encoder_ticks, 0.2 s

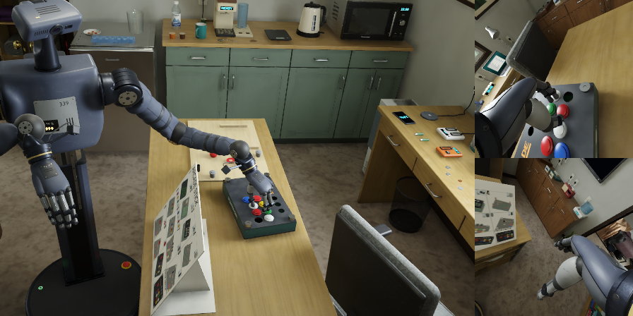R joints 85 29 -70 116 59 -93 65, 499 -34 352, 0 0 -100, 97 26 0, 96, tips 15 -12 123, 21 106 124, 4 106 125, -13 107 122, -28 104 102. L joints -17 36 39 97 39 -62 1, 387 619 86, 6 4 -100, -88 -46 -7, 34, tips 15 -22 124, 24 -71 125, 6 -71 125, -10 -43 56, -22 -42 51. Torso joints 770. Base. Camera 1470 -32 1130, -74 38 -55, 41 91 7
3020,2381,1248,3372,2720,984,2791,96,15,-12,123,21,106,124,4,106,125,-13,107,122,-28,104,102,1849,2461,2496,3156,2490,1344,2064,34,15,-22,124,24,-71,125,6,-71,125,-10,-43,56,-22,-42,51,770,0,0,2048

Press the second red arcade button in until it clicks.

3020,2380,1248,3371,2719,985,2791,96,15,-12,123,21,106,124,4,106,125,-13,107,122,-28,104,102,1863,2447,2494,3145,2480,1401,2049,35,14,-22,124,24,-73,125,7,-72,125,-10,-41,62,-22,-40,55,770,0,0,2048
